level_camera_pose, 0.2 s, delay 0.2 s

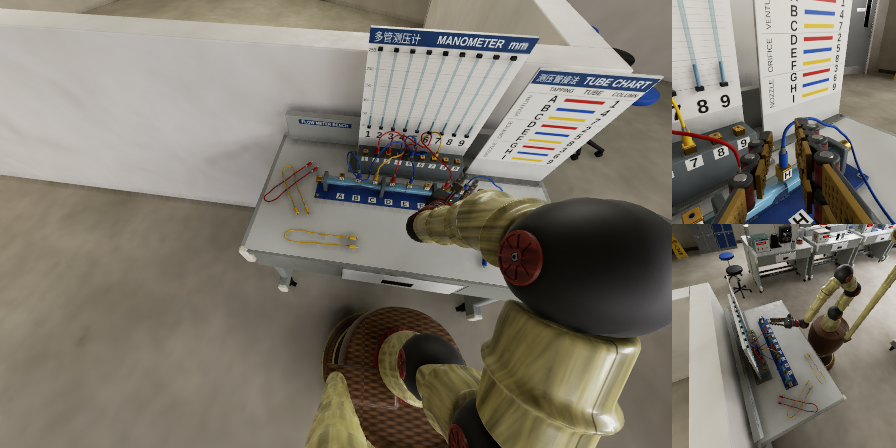R 428 575 479, 71 18 68, 69 -3 -72, 23. Base. Camera 755, 0 87 50, 100 0 0
R607644370571518568569497428023 B500500500

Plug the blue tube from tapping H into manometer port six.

R605637360572546553559501419030
